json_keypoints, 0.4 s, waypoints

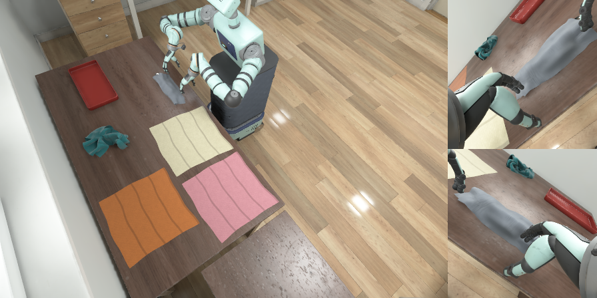R 481 -104 857, -14 26 -95, 99 1 -15, 66, tips 13 0 105, 18 78 105, 3 79 106. L 482 88 861, -17 -5 -98, -99 0 17, 66, tips 13 0 104, 17 -79 105, 3 -79 105. Base. Camera 942 1040 1965, -31 -38 -87, -82 56 5
{"right": {"points": [498.3, -134.8, 971.3, 438.5, -103.9, 863.0, 523.7, -103.4, 850.4], "thumb": [12.7, -0.1, 104.6], "index": [18.0, 78.3, 105.1], "middle": [3.5, 79.1, 105.5]}, "left": {"points": [502.9, 94.3, 979.4, 440.1, 88.1, 868.6, 524.8, 88.0, 853.9], "thumb": [12.8, -0.1, 104.4], "index": [17.2, -78.5, 105.1], "middle": [3.1, -78.8, 105.0]}, "base": [0.0, 0.0, 0.000]}

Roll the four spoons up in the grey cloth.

{"right": {"points": [515.5, -195.9, 970.9, 461.9, -147.9, 865.6, 547.9, -147.6, 857.4], "thumb": [12.8, 0.0, 104.6], "index": [17.9, 78.4, 105.0], "middle": [3.5, 79.0, 105.6]}, "left": {"points": [523.9, 92.6, 985.1, 468.5, 86.1, 870.5, 553.9, 85.9, 861.4], "thumb": [12.8, -0.2, 104.4], "index": [17.1, -78.4, 105.1]}}
